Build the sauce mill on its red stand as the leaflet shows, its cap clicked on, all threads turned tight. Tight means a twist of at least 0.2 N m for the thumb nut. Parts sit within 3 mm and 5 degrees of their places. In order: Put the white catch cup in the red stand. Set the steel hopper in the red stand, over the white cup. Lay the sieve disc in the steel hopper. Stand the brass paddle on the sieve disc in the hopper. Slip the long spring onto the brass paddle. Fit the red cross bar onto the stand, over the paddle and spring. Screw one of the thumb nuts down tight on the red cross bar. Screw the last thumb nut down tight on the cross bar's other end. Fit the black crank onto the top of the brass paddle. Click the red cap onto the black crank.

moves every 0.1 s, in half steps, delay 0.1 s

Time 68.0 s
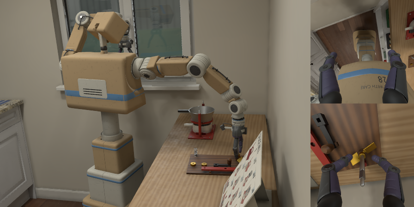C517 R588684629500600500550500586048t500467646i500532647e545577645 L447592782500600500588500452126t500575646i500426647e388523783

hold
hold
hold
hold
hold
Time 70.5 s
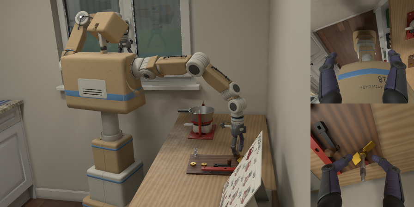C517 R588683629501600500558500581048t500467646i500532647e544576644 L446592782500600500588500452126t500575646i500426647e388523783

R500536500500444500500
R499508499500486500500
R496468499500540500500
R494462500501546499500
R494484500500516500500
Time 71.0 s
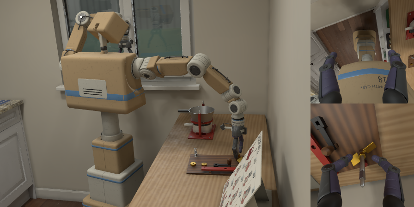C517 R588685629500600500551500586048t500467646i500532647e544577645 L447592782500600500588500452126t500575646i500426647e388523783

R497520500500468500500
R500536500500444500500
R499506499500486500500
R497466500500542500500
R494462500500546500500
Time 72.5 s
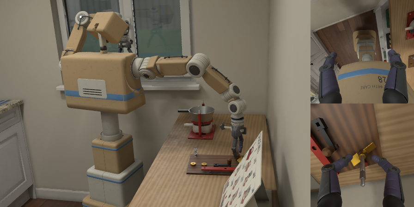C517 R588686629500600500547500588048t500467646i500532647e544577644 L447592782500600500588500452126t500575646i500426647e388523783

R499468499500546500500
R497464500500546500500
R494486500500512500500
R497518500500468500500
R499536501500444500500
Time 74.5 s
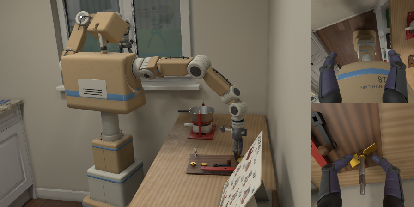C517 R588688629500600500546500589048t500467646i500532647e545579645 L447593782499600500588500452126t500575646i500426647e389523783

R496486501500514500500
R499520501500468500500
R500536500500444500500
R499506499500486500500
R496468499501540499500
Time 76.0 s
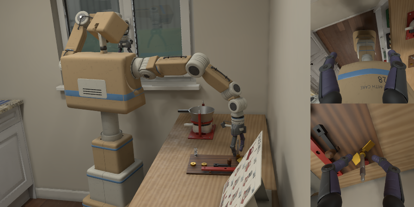C517 R588683629500600500560500580048t500467646i500532647e544576643 L447592782500600500588500452126t500575646i500426647e388522783

R499508501500474500500
R497466500500540500500
R494464500501544499500
R494486500501514499500
R497520500500468500500
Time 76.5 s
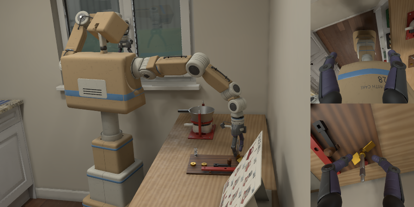C517 R588683629501600500557500582048t500467646i500532647e544576643 L447592782500600500588500452126t500575646i500426647e388522783

R500536500499444501500
R499506499500486500500
R497466500501542499500
R494462500501546499500
R494486500500514500500
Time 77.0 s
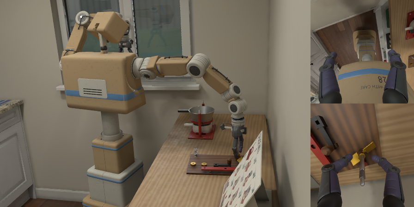C517 R588684629501600500554499584048t500467646i500532647e544577644 L447592782500600500588500452126t500575646i500426647e389522783

R497520500499468501500
R499538499499444501500
R499506499500486500500
R497466500501542499500
R494462500500546497500
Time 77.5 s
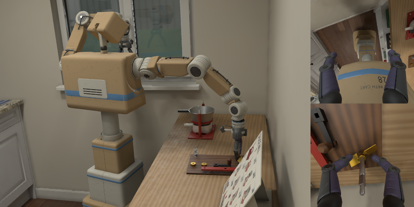C517 R588686628500600500545500589048t500467646i500532647e545579645 L447593782499600500588500452126t500575646i500426647e389523783

R494486500500514500500
R497520500500468500500
R500538500500444500500
R500506500500486500500
R497466500500542500500
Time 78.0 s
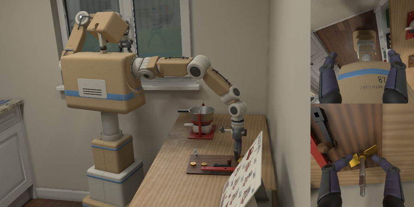C517 R588688629500600500537500593048t500467646i500532647e545579645 L447593782500600500588500452126t500575646i500426647e389523783

R494462500500544500500
R494486500500514500500
R497520500500468500500
R497538500500444500500
R499506499500488500500
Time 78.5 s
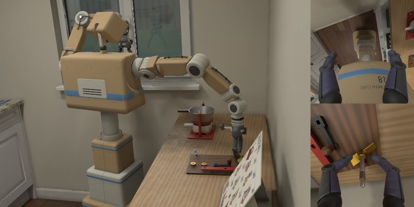C517 R588687629500600500543500590048t500467646i500532647e545578645 L447592782500600500588500452126t500575646i500426647e389522783

R497466500499542499500
R494462500500544497500
R494480500501520499500
hold
hold
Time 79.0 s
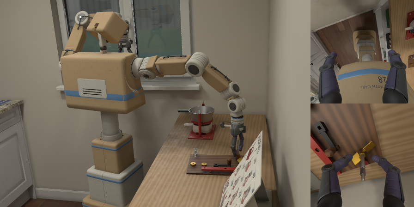C517 R588683629501600500557499582048t500467646i500532647e543576643 L446592782500600500588500452126t500575646i500426647e388522783

hold
hold
hold
hold
R497522500500470500500
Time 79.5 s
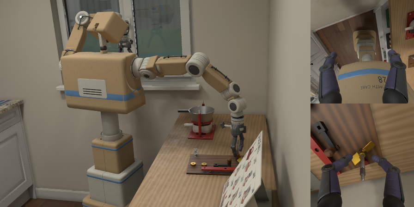C517 R588683629501600500557499582048t500467646i500532647e544576644 L447592782500600500588500452126t500575646i500426647e388522783

R497538500500450500500
R500506500500494500500
R497466500500546500500
R496464499499546499500
R496488499500512500500
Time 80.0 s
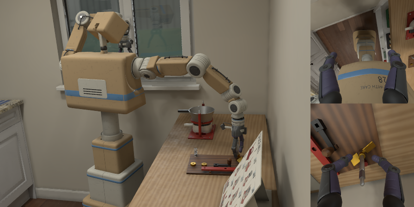C517 R588684629500600500559500581048t500467646i500532647e544577644 L447592782500600500588500452126t500575646i500426647e388522783

R497520500500468500500
R499536501500444500500
R497506500500486500500
R497466500500542500500
R496462499500546500500
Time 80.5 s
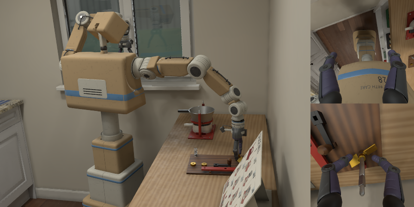C517 R588686629500600500549500587048t500467646i500532647e545579645 L447593782499600500588500452126t500575646i500426647e389523783

R494486500500512500500
R497520500500468500500
R500536500500444500500
R499506499500488500500
R496466499499544499500
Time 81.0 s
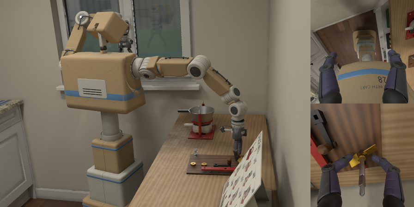C517 R588688629499600500541500591048t500467646i500532647e545579646 L447593782500600500588500452126t500575646i500426647e389523783

R494464500500544497500
R496486501501512499500
R497520500501468501500
R499536499499444501500
R500506500500488500500
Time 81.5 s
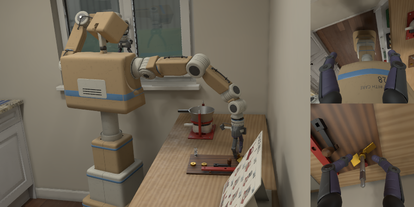C517 R588685629500600500553500585048t500467646i500532647e545578645 L446592782500600500588500452126t500575646i500426647e389522783

R497466500500544500500
R494462500500546500500
R494486500500514500500
R497520500500468500500
R500536500500444500500
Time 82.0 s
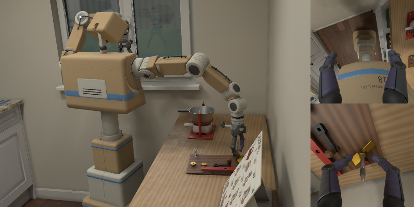C517 R588684629500600500558500582048t500467646i500532647e544576644 L446592782500600500588500452126t500575646i500426647e388522783

R497506500500488500500
R496466499500542497500
R496462499500544497500
R494482500500520500500
hold
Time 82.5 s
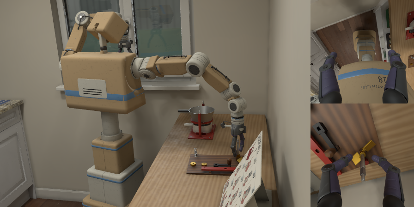C517 R588683628501600500560500580048t500467646i500532647e544576644 L447592782500600500588500452126t500575646i500426647e388522783

hold
hold
hold
hold
R497496500
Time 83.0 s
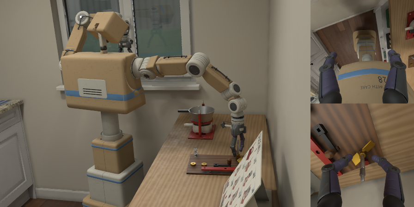C517 R588683629500600500561500579048t500467646i500532647e544576644 L447592782500600500588500452126t500575646i500426647e388522783

R497510500500484500500
R497532500500458500500
R499524499500474500500
R499482499501528499500
R497460500501552499500
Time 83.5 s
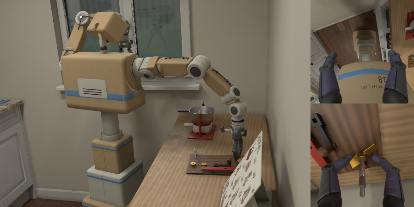C517 R588688629500600500550500587048t500467646i500532647e545579646 L447592782500600500588500452126t500575646i500426647e389523783

R494472500500532500500
R497504500500490500500
R497534500500448500500
R499526499499460499500
R497482500500520500500
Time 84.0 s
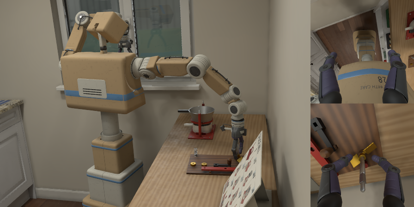C517 R588688629500600500549500587048t500467646i500532647e545579645 L447593782500600500588500452126t500575646i500426647e389523783

R497460500500548500500e487486484
R494472500500532500500
R496504501500492500500
R497534500500450500500
R500524500
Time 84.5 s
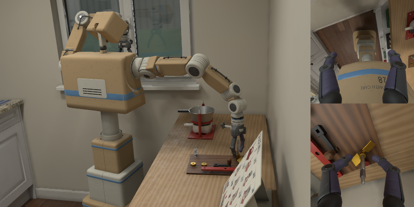C517 R588685629500600500559500581048t500467646i500532647e544578643 L447592782500600500588500452126t500575646i500426647e389522783

R497482500500518500500
R496460499500550500500
R496472499500534500500
R496504501500490500500
R499534501500448500500
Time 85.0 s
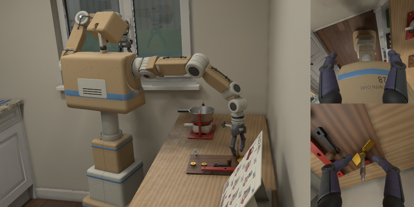C517 R588683628500600500566500575048t500467646i500532647e543577643 L447592782500600500588500452126t500575646i500426647e388522783

R497524500500460500500
R497484500500518500500
R496460499500550497500
R496472499500534497500
R494504500500490500500
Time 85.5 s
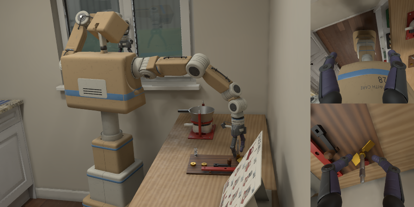C517 R588683629501600500566500575048t500467646i500532647e543577643 L447592782500600500588500452126t500575646i500426647e388522783

R499534501500448500500
R500524500500460500500
R497482500500520500500
R496460499500550500500
R494470500500534500500
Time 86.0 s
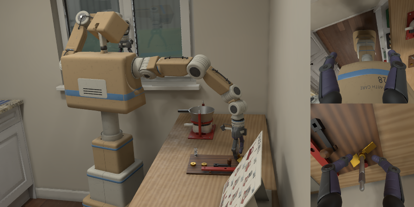C517 R588685629500600500560500580048t500467646i500532647e544579644 L447592782500600500588500452126t500575646i500426647e389522783

hold
hold
hold
hold
R496496499
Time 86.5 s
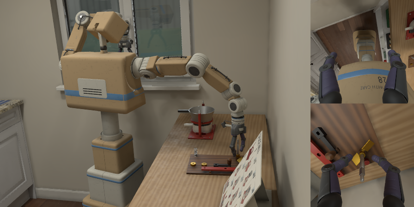C517 R588683629500600500567500574048t500467646i500532647e543577643 L447592782500600500588500452126t500575646i500426647e389522783

R496488499
R497472500
R497452500
R497432500
R497422500
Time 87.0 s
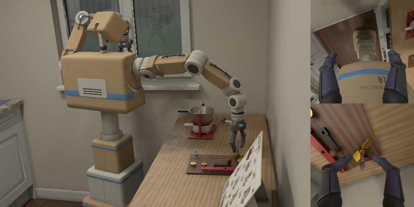C517 R588678629500600500567500574048t500467646i500532647e542573642 L447592782500600500588500452126t500575646i500426647e389522783

R497420500
R497430500
R496444499
R497462500
R497482500
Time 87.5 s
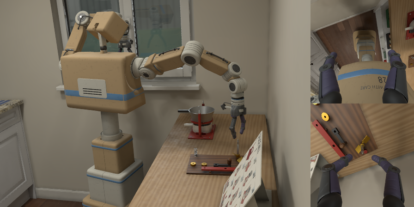C517 R588659629500600499567500574048t500467646i500532647e538562641 L447592782500600500588500452126t500575646i500426647e389522783

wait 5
R496498499
hold
hold
hold
Rt500512500i500488500
hold
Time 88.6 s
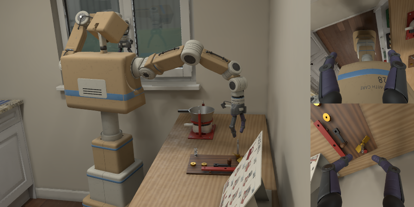C517 R588658629500600500567500574048t500467646i500532647e538561641 L447592782500600500588500452126t500575646i500426647e389522783

Rt500508500i500492500
Rt500506498i500491497
Rt500502500i500497500
Rt500507498i500490497
Rt500512496i500483494
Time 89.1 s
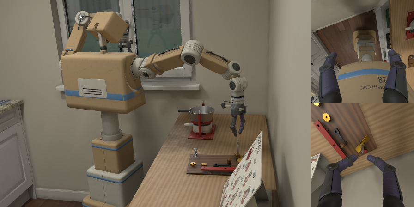C517 R588658629500600500567500574023t500480645i500519645e538561641 L447592782500600500588500452126t500575646i500426647e389522783

Rt500502500i500497500
R497500500501494499500t500495502i500507503
R497504500501486499500
R494510500500474500500
R494516500500464500500
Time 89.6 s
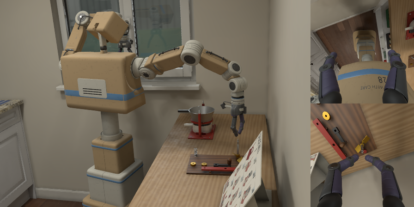C517 R588659629500600500563499577018t500482646i500516646e538561641 L447592782500600500588500452126t500575646i500426647e389522783

R497524500500464500500
R497534500500470500500
R497538500500482500500
R497534500
R497522500
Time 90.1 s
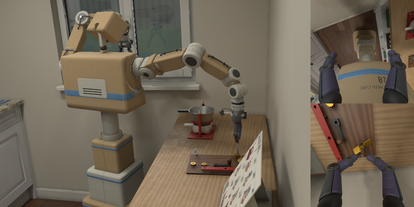C517 R588667629500600500540500592021t500481646i500519647e540565642 L447592782500600500588500452126t500575646i500426647e389522783

hold
hold
R497496500
hold
Rt500505500i500495500
hold
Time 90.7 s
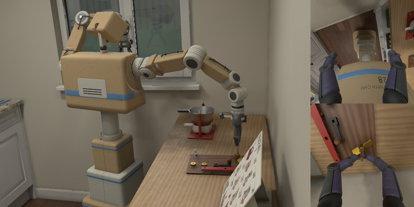C517 R588671629500600500540500592021t500481646i500519647e541567642 L447592782500600500588500452126t500575646i500426647e389522783

Rt500505500i500495500
Rt500505500i500495500
Rt500505500i500495500
Rt500505500i500495500
Rt500501500i500498500
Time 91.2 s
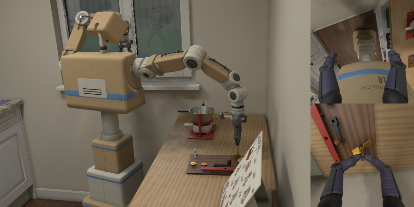C517 R588671629500600500540500592008t500488646i500512647e541567642 L447592782500600500588500452126t500575646i500426647e389522783

Rt500509495i500485493
Rt500518490i500472484
Rt500524486i500465477
R497494500499498499500t500521488i500470481
R496490499499494499500t500512494i500482490
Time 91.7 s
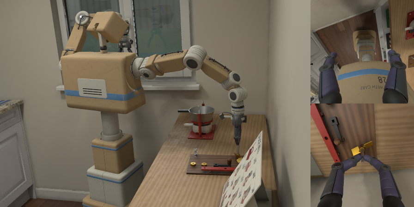C517 R588671629500600500540500592000t500495643i500503643e541567642 L447592782500600500588500452126t500575646i500426647e389522783

R496488499500494500500t500514492i500479488
R497488500t500499503i500502504
hold
Rt500501502i500500503
Rt500505498i500492497
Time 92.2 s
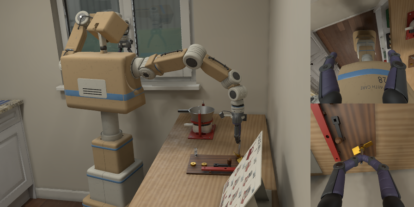C517 R588669629500600500537500593000t500494645i500504646e540566643 L447592782500600500588500452126t500575646i500426647e389522783

R496484501t500516492i500477487
R496466504t500517491i500475485
R490458521t500520489i500471481
R481460549500498500500t500519489i500472482
R473462575
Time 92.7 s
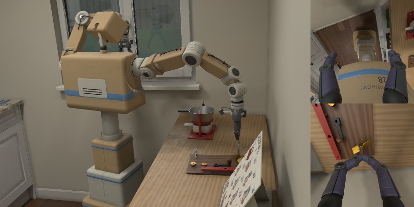C517 R588664631500600500537500593000t500496646i500504646e539562642 L447592782500600500588500452126t500575646i500426647e389522783

R469458596500498500500
R464454609501496501500t500520488i500469480
R463454613t500521488i500468479
R463452616501498501500
R463452616501496501500t500519488i500470480
